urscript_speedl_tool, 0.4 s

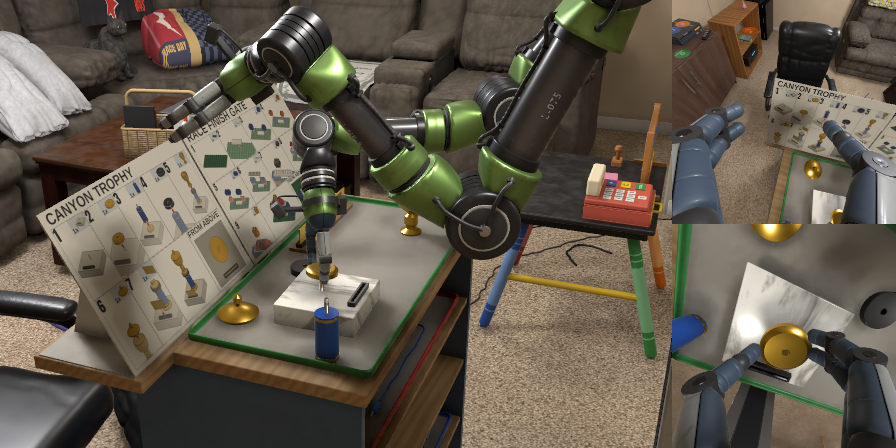R -33 720 1411, 0 100 -1, -16 1 99, 50, tips 0 -33 145, 12 33 146, -12 34 146. L -220 386 1239, -80 57 17, 20 0 98, 87, tips 0 53 146, 12 -51 147, -12 -52 147. Base. Camera 1614, 0 41 91, 100 1 0

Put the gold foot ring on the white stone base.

speedl(in_tool([0.001, -0.001, 0.028, 0.00, 0.00, 0.00]), a=5) # right
rq_move(184) # right
set_thumb([0.000, 0.000, 0.000]) # right
set_index([0.000, 0.000, 0.000]) # right
set_middle([0.000, 0.000, 0.000]) # right
speedl(in_tool([0.000, 0.000, 0.000, 0.00, 0.00, 0.00]), a=5) # left
rq_move(78) # left
set_thumb([0.000, 0.000, 0.000]) # left
set_index([0.000, 0.000, 0.000]) # left
set_middle([0.000, 0.000, 0.000]) # left
set_base([0.000, 0.000, 0.000])
